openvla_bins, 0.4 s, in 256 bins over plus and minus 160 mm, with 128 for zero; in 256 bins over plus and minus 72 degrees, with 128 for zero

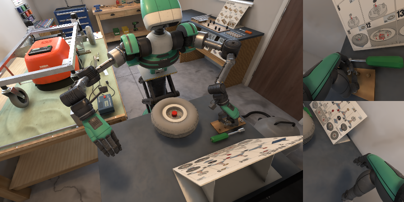R -167 161 571, 7 73 68, 73 43 -53, 95, tips 15 -8 124, 21 102 126, 4 102 125, -12 103 122, -27 100 104. L 411 127 780, 6 73 68, -82 -36 45, 5, tips 17 -32 107, 18 -60 108, 6 -45 64, -10 -42 58, -22 -41 53. Base. Camera 690, -7 -72 -69

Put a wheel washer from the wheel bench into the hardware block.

128 128 128 128 128 128 253 128 128 128 128 128 128 128 128 128 128 128 128 128 128 128 128 134 131 128 128 128 0 128 128 128 128 128 128 128 128 128 128 128 128 128 128 128 128 128 128
